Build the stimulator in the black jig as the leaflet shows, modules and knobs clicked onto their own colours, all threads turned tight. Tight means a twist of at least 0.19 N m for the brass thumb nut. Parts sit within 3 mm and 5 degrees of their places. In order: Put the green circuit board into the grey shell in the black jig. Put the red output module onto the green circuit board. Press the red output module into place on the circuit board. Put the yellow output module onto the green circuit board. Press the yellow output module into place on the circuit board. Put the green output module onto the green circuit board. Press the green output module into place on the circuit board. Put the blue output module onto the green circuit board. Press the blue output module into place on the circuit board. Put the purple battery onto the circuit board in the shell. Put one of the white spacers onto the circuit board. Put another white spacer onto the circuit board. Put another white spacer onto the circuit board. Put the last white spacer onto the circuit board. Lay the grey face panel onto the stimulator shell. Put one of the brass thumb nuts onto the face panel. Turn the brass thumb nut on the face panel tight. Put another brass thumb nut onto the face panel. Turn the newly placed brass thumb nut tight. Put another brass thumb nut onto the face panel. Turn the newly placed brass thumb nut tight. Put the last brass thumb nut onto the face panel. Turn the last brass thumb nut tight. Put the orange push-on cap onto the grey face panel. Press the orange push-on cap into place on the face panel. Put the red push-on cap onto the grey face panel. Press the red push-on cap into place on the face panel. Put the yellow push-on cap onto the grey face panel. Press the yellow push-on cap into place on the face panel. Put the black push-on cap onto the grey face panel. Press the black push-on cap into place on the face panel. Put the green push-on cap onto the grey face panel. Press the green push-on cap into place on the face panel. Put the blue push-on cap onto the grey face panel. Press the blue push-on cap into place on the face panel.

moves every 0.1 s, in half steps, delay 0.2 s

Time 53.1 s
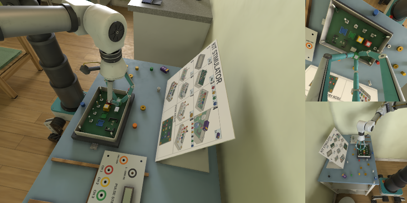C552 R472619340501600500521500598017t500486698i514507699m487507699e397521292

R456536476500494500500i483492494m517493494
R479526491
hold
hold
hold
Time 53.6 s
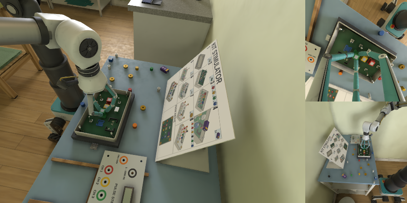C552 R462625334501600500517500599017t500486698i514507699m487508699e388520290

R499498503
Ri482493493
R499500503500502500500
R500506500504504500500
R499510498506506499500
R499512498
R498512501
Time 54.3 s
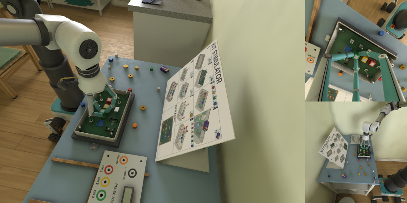C552 R462626334500600501518499598017t500486698i514508699m487508699e387520290

R499512503
R499510503t500504499i491496497m509496497
Rt500499500i499500500m500500501
Ri501500500m499500500
Rt500498500i501501500m499501500
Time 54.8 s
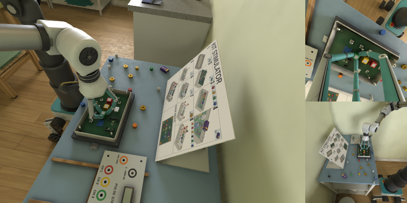C552 R462629334501600503520497598018t500486698i515508699m486508699e387521290

Rt500498500i502501500m499501499
Rt500497500i502502500m498502500
Rt500498500
Rt500498500i501501500m497502500
Rt500497501i501501500
Rt500497501m498501500
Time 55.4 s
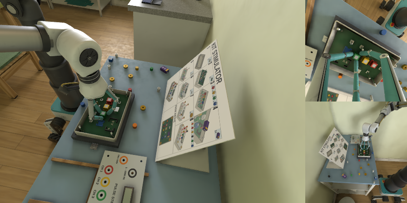C552 R462629334501600503520497598027t500481698i518510699m482510699e387521290

Rt500497501i501501500
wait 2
R497486504496500502500
R498476505492500502500t500501500i498499500m502499500e508488498
R498470505t500504500i496498500m504498500
R498474505
R499482503t500504500i496498500m504498500
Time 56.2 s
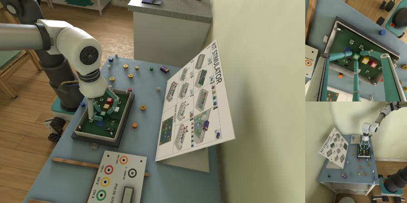C552 R462627334500600501520499598030t500479699i518511699m482511699e389520290

Rt500504500i497498500m504498500
R498500501i497498500
R497508504t500504500i497498500m504498500
R497514504t500504500i497498500m503498500
R497518504i497498500m503498500
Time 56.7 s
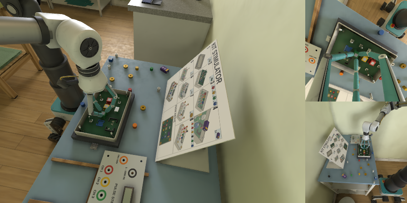C552 R462625334500600500520500598016t500485699i513508699m488507699e389519290

R496520502t500504500i501500500m499500500
R495524503t500504500
R494524501
R495522503t500504500i502501501m499500500
Rt500503499i498498500m504497499
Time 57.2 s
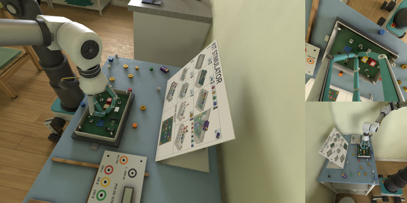C552 R462626334501600499520500598013t500490699i512508698m488507699e389520290

R496520505501500502500t500506498i494495499m508495497
Ri492495498
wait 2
R497504504
R499490503t500505499
R499472507t500500499i496498499m504498499
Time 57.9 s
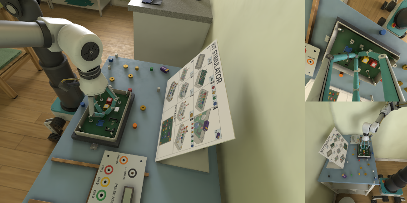C552 R462627334500600499520501598012t500491698i513507698m488506698e389520290

R498454522t500491501i503502500m497503500
R493446560t500485502i507505501m492506501
R490454600t500487502i509506502m489506502
R487472634i505504501m493504501
R486486650
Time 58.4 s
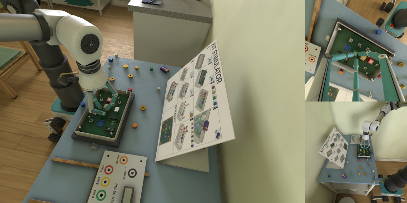C552 R462621339500600500520500598026t500480700i517509699m484509699e391520290

R483494656e575544540
R483496656e581550550
R484496658e585554559
R484498658e586558568
R484498658
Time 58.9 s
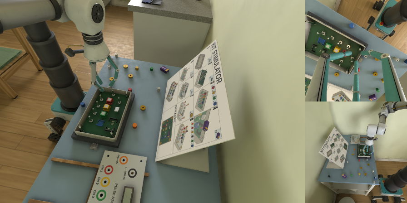C552 R459618369500600500520500598034t500477700i520512700m479512700e407530300

R484498658500498500500
R484498658
R484498658
R485502655
R484508649
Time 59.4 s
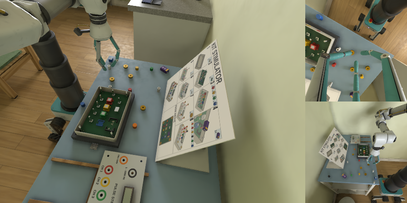C552 R456618401500600499519501598035t500477700i520512700m479512700e426543319

R487524625
R490540596
R492550558
R495546530
R497532511
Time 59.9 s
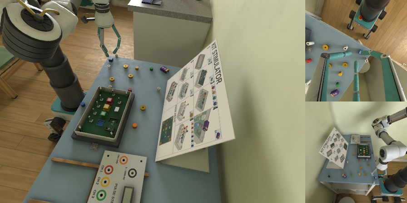C552 R453623428499600499519501598035t500477700i520512700m479512700e435552340

R497516504
hold
hold
hold
R499512503
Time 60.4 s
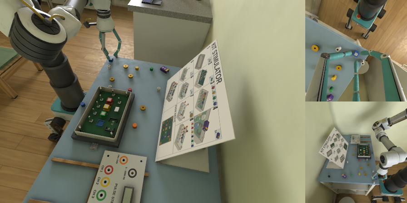C552 R453628430500600500519500598035t500477700i520512700m479512700e434554341

R499524503502498499500
R496532502
R496530502
R498520501
hold
R499502503
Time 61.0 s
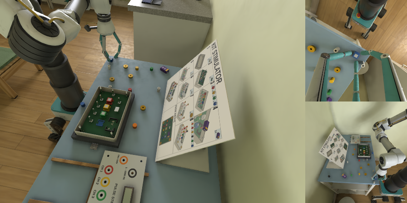C552 R453633430500600500518500598035t500477700i520512700m479512700e432556341

Rt500504500i497498500m503498500
Rt500506500i495497500m505497500
Rt500506500
Rt500505500i495497500m505497500
Rt500502499i498498499m502499499
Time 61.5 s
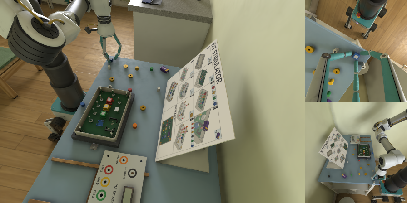C552 R453634430500600500518500598026t500481700i517510700m483510700e432556341

Rt500505498i493496497m507496497
Rt500510496i487492495m513493495
Rt500513495i482490493m517490493
Rt500512496
Ri483491494
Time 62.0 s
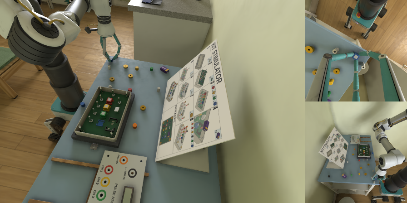C552 R453634430500600500518500598018t500486698i514508699m486508699e432556341

hold
Rm517492494
hold
hold
R498476501e508486494
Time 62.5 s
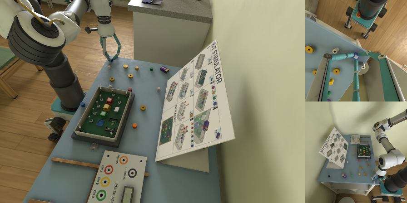C552 R453634430500600500518500598017t500486698i513508699m486508699e432556341

R498452496e513476486
R501422472
R501408443
R504416405
R507438376
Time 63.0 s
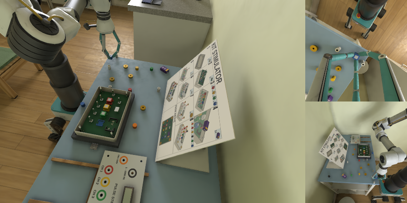C552 R453626427500600500518499598017t500487698i514508699m486508699e434551336

R508464358t500510497i483492493
R508482349498498501500
R507492347
R507498347
R507498347
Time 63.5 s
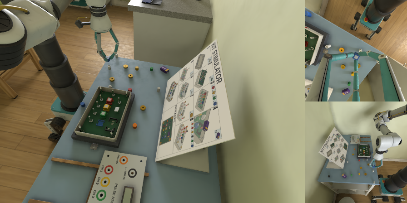C552 R455616401500600501518499598017t500487698i513508699m486508699e421539313

R509498346e400430413
R507498347e401428423
R509498346
R509498346
R509498346
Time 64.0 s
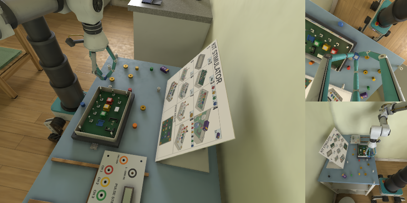C552 R457616368500600501517500599017t500487698i513508699m486508699e401526295

R508502349499498498500
R507508354
R505522373
R505532398
R504540435
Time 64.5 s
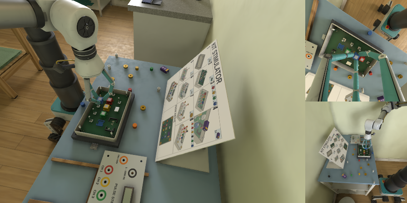C552 R459617337500600501516499599017t500487698i513508699m486508699e385516288

R501540468i482493493m518493494
R499528489
hold
hold
hold
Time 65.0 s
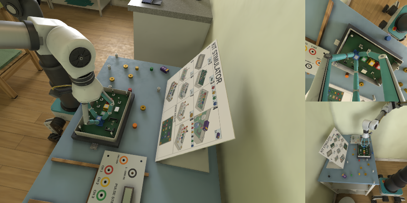C552 R460625325500600501516499599017t500487698i513508699m486508699e384517288

hold
R497502499503498501500
R498506496506496499500
R498508496
R498510501
R497512504t500508498i482492493m519492493
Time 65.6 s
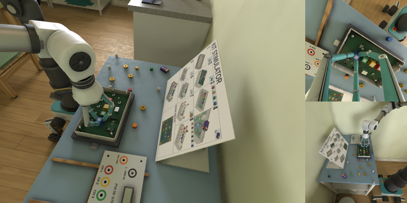C552 R460626325500600503515497599017t500487698i513509699m486508699e383517288

R497512504t500506498i486494495m514494495
Rt500502500i495498499m505498499
R498504501t500499500i501500500m499500500
Rt500499500i501501500m499501500
Rt500498500i501501500m499501500
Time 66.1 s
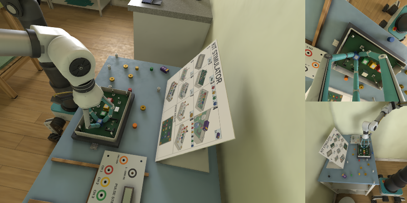C552 R460628325501600503515497599019t500486698i514509699m485509699e383518288

Rt500498500i502501500m498501500
Rt500497500i503502500m497502500
hold
Rt500496500i502501500m499501500
Rt500496501
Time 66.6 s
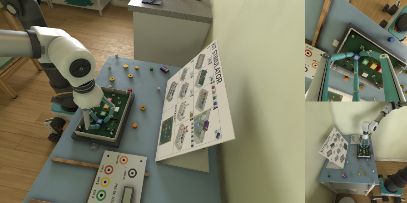C552 R460629325501600503515497599027t500483698i518511699m481511699e383518288

Ri501500500
Rt500498501
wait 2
R498486505496500502500
R498474505494500501500t500503500i498498500m502499500
R499468507494500501500t500505500i496497500m504498500
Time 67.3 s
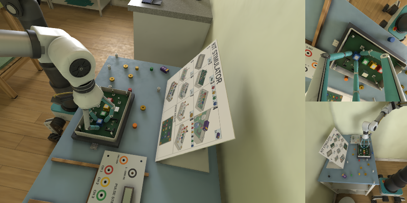C552 R460629325500600503515497599031t500478700i519511699m481511699e383518288

R498472505t500505500
Rt500505500i496498500m504498500
Rt500505500i496498500m503498500
R498500501t500505500i496498500m503498500
R499508503t500505500i496498500m503498500
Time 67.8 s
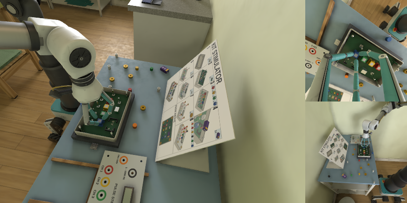C552 R460624325500600500515500599018t500486700i514508699m486508699e383517288

R497514504t500505500i496498500m503498500
R497516504t500505500i496498500m503498500
R497518504t500505500i500500501m503498500e504498500
R497524504t500501500e507500501
R496524505m503498501e505504502
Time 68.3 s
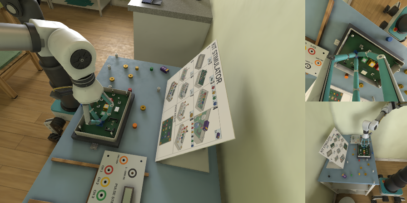C552 R460626325500600500515500599009t500491700i511506700m490506699e384517288

R494522506t500499500i499500499
hold
Rm502499501
hold
Rt500499500
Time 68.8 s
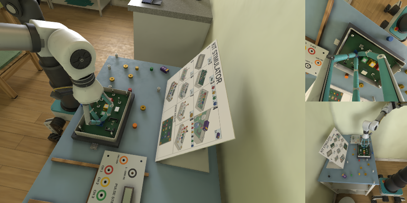C552 R460626325501600500515500599009t500491699i513506700m492504698e384517288

R495512503t500491501i502503500m493505502
R498498501t500488501i504504500m490507502
R503480505499504503500t500489501i503504500
R510462515501510502500t500491500i506504500m484510503
R528452544500524500500t500492500i508505500m484509502
R549456576500540500500t500494500i507504500m493504500
R569468606500556500500m499500500
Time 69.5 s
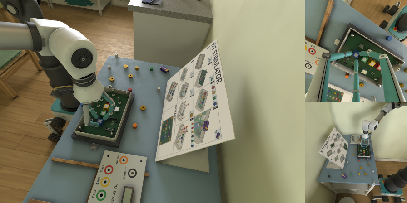C552 R461623326500600500518500598033t500477700i518511700m479512700e386517288

R585480623500568500500m503498499
R590490629500578500500
R592494632500586500500e619548566
R591496633500590500500
R592496632500594500500
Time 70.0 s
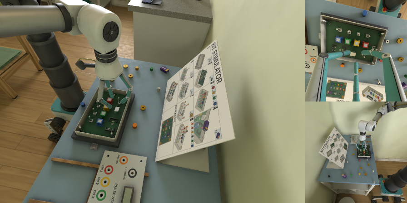C552 R477618348500600500558500582042t500472700i523514700m476514699e407526298

R591498633500596500500
R591496633500598500500
R590498631499598498500
R590498631499596498500
R590498631499594498500e586530624
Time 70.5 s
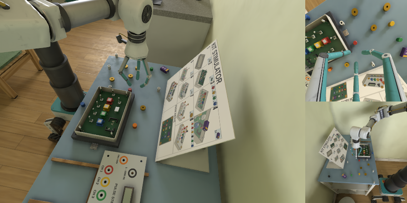C552 R496618375499600500596501527042t500472700i523514700m476514699e429536318

R590498631499592498500e581522632
R590500631499588498500e576514639
R589506630499582498500
R580516618499570498500
R568532600501558497500
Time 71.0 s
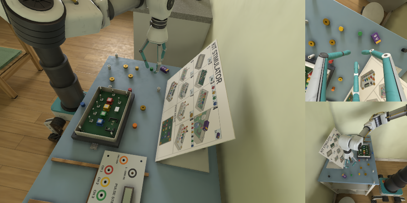C552 R515619402499600500593501463042t500472700i523514700m476514699e446541347

R546544571501544497500
R526548541501530497500
R512538519499518498500
hold
hold
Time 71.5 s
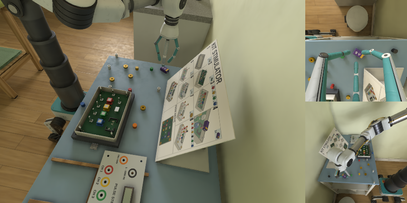C552 R527626418499600500574501432042t500472700i523514700m476514699e451543367

hold
hold
R494512497499494498500
R492524493499488498500
R492532493
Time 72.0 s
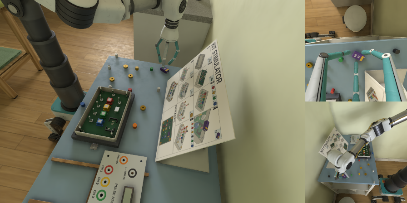C552 R527628419500600500572500431042t500472700i523514700m476514699e451544368

R494530497
R496520500
hold
R499502503
Rt500503500i497498500m502499500
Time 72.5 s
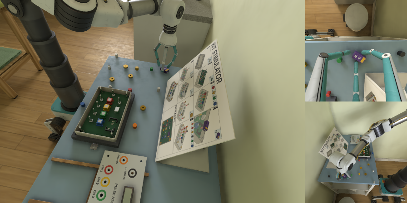C552 R526634417500600500576500435042t500472700i523514700m476514699e450546368

Rt500509500i492495500m507496500
Rt500513500i489493500m510494500
Rt500513500i490494500m510494500
Rt500506500i500500499m500501500
Rt500503498i494497497m505498498
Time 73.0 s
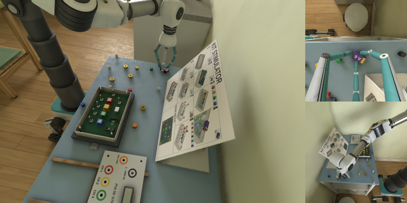C552 R526634417500600500576500435026t500483700i517509701m481510700e450546368

Rt500505497i487493495m512494496
Rt500508496i482491494m518490494
Rt500509497
Ri483494494m517493494
hold
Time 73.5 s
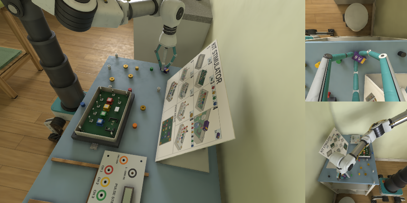C552 R526634417500600500576500435022t500486699i516508699m482509700e450546368

hold
R496474500500504500500i483494495
R491448491500508500500e503484467
R475426461500518500500e491486428
R452422426500526500500e473492390
R432438393500534500500i482495494m517494494e451504365
